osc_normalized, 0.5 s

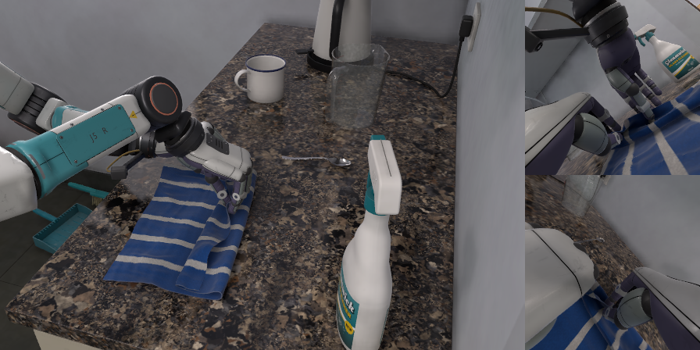R 622 168 32, 4 1 -100, 95 30 4, 0, tips 16 41 124, 21 55 121, 4 50 124, -13 48 120, -28 50 106. L 600 233 36, 73 5 -69, -68 -10 -73, 0, tips 16 -41 123, 22 -54 121, 4 -51 123, -12 -48 120, -28 -50 106. Camera 815 -490 574, -17 79 -59, 98 21 1

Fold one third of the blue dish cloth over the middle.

[-0.011, 0.004, 0.000, 0.000, 0.000, -0.002, 1.00, 0.018, 0.108, -0.055, -0.005, -0.036, -0.014, 0.003, -0.036, -0.019, 0.000, 0.000, 0.000, 0.000, 0.000, 0.000, -0.011, 0.003, 0.000, 0.000, 0.000, 0.002, 1.00, 0.000, 0.000, 0.000, 0.000, 0.000, 0.000, 0.000, 0.000, 0.000, 0.000, 0.000, 0.000, 0.000, 0.000, 0.000]
